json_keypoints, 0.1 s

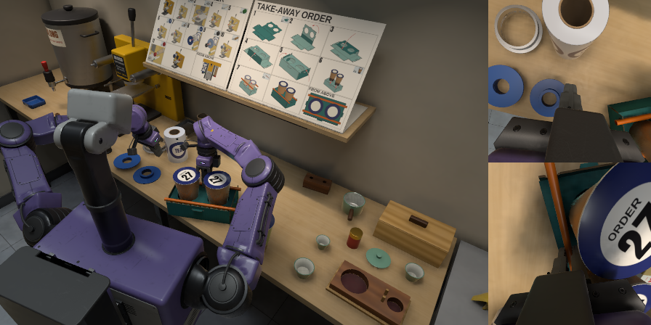R 507 25 67, -19 -3 -98, -97 -16 19, 11. L 564 260 104, 37 -7 -93, -17 -99 0, 0. Base. Camera -277 -412 867, 73 28 -62, 36 -93 1
{"right": {"points": [529.2, 29.2, 184.6, 522.1, 27.7, 63.8, 491.6, 22.6, 69.7]}, "left": {"points": [519.0, 267.8, 215.1, 562.1, 249.9, 104.1, 565.5, 269.6, 104.1]}, "base": [0.0, 0.0, 0.000]}

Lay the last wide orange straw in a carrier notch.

{"right": {"points": [529.4, 29.2, 185.4, 524.7, 28.1, 64.2, 489.5, 22.1, 71.0]}, "left": {"points": [519.1, 267.9, 215.1, 562.2, 249.9, 104.1, 565.6, 269.6, 104.1]}}
